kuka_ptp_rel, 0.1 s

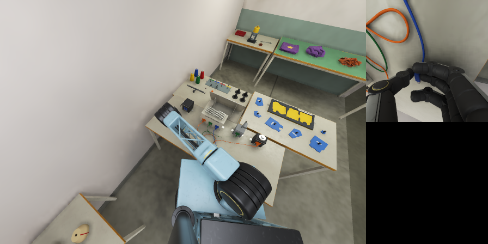R joints -46 96 -19 122 -4 -59 -96, 456 97 9, 42 10 -90, -79 52 -32, 14, tips 0 -43 176, 30 -19 147, 0 -6 165, -30 -22 139. Torso joints 875. Base. Camera 9 210 1212, 53 5 -85, 9 -100 0

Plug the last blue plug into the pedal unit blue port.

GRIP(13.3)
